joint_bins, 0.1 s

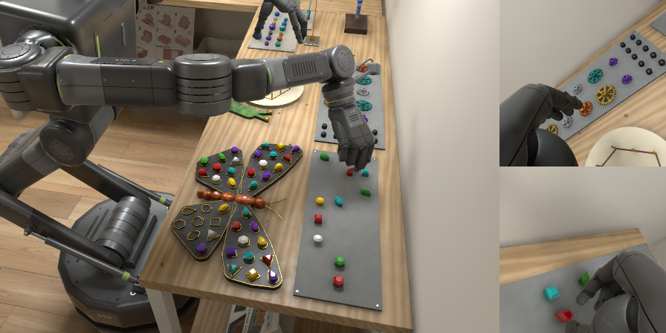R joints 103 0 -109 51 -111 87 -75, 670 -63 827, 0 0 -100, 62 -78 0, 10, tips 15 29 125, 15 64 125, 6 43 74, -10 40 66, -21 39 59. L joints 85 60 -53 130 66 -98 60, 449 231 961, 0 0 -100, -100 0 0, 96, tips 15 12 123, 21 -106 124, 4 -106 125, -13 -107 122, -28 -104 102. Torso joints 191. Base. Camera 583 -776 1467, -15 71 -69, 98 20 0

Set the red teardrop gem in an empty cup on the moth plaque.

124 127 126 125 126 125 129 26 128 128 128 128 128 128 128 128 128 128 128 128 128 128 128 128 128 128 128 128 128 128 255 128 128 128 128 128 128 128 128 128 128 128 128 128 128 128 128 128 128 128
